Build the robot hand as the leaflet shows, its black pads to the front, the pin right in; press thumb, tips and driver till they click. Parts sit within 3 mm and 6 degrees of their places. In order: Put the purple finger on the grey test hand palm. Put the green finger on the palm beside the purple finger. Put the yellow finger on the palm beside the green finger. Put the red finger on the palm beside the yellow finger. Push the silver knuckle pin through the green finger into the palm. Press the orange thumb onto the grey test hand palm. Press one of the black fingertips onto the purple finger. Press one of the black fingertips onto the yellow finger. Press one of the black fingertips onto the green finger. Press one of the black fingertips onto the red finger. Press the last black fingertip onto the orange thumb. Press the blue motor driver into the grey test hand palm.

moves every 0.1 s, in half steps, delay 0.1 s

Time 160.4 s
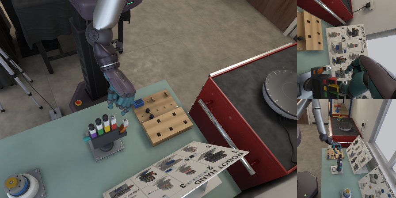C557 R493655339479585451593501463017t515524624i515569626m506544570r490540563l478540556e509537408

R559586568499456498500m500500502
R557588567501456497500m500500502r500500502l501500502
R556590565501456497500m500500502
R555590563500456500500m500500502
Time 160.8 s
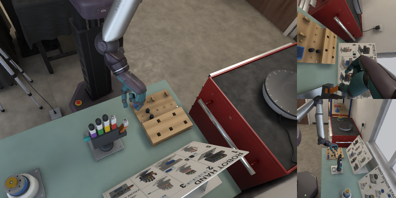C557 R505671351493585447599501489017t515525624i515569626m506544573r490540565l479540558e517551402

R557590562499458498500l500499501
R553588557499460498500
R547582553501466497500e536582493
R537566542502476499500e527566498
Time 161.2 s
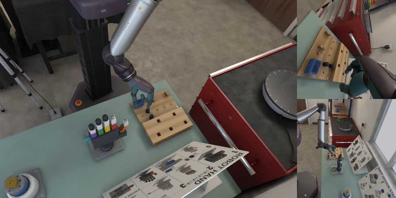C557 R516687362507585447599501515017t515525624i515569626m506544574r490540566l479539559e523566399

R526548531e520546503
R513526517500496500500
hold
hold
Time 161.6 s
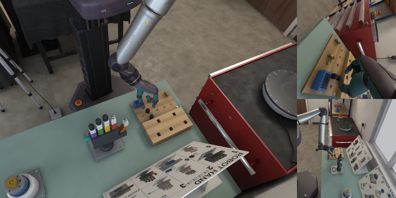C557 R521695367511585449597501523017t515525624i515569626m506544574r490540566l479539559e526572399

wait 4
R497498499
hold
hold
R498512501
R498526501
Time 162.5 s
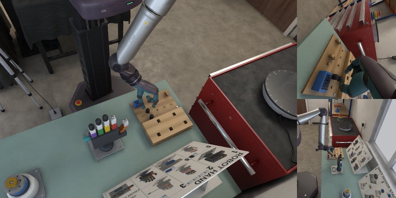C557 R521695367511585449597501523017t515525624i515569626m506544574r490540566l479539559e526572399

R499534503
R496534501499500498500
R496528501
R496520501t500504500i500494500
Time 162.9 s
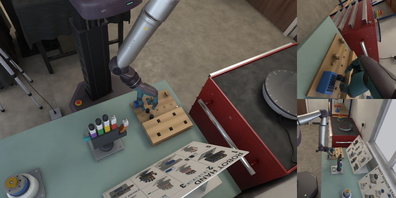C557 R521701367512585449597500523017t515525624i515569626m506544574r490540566l479539559e526579397

R498512501
R499506503t500504500i501494500
Rt500504500i501493500
R498500501i501494500
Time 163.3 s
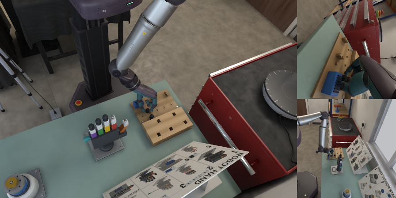C557 R521704367512585448597500522010t515529624i515563626m506544574r490540566l479539559e526580397

Rt500503500i501494500
Rt500501500i500496499
Rt501508498i501491497m500500498r500500499l500501499
Rt501514496i502486495m500500497r500500497l501500497
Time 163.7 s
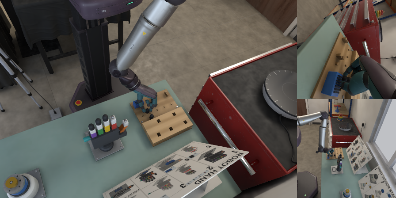C557 R521704367512585448597500523007t515530625i516559626m506544574r490540566l479539559e526580397

Rt502516495i503485494
R498496501t502517494i503484494m500500497r500500497l501501497
R496478500t502517495m500500497r500500497l501501497
R493456494500504500500m500500497
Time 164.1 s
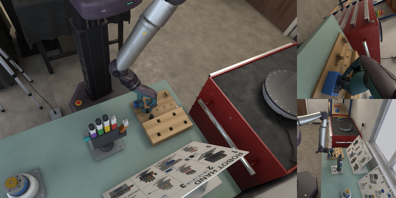C557 R521703367512585448597500523005t515531624i517558625m506544571r490540562l479540556e526579397

R486430484500516500500t502516495m500500497r500500497l500500498
R478414476500528500500
R471406468500538500500m500500497r500501497l500500498
R468406465500542500500
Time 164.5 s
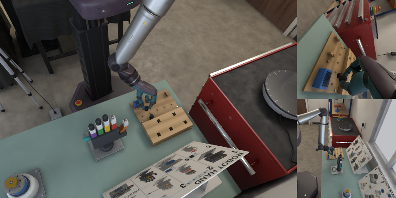C557 R518691364506585447599500512005t515531624i517558625m506544567r490540559l479540554e523565400

R466408461500544500500m500500497r500501498l500501498e480406537
R466410459500544500500
R465412457500546500500m500501498r499501498
R463414456500546500500
